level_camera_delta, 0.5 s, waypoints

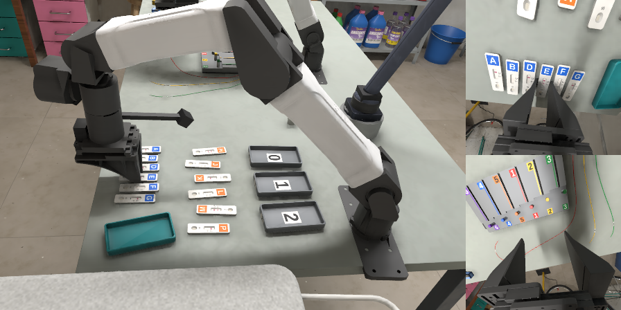R -70 385 1005, 9 100 -2, 1 -2 -100, 75. L -139 484 503, 0 100 -2, 8 -2 -100, 24. Camera 498, 5 65 76, 100 -8 0

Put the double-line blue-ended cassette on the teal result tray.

L500501500500500500493
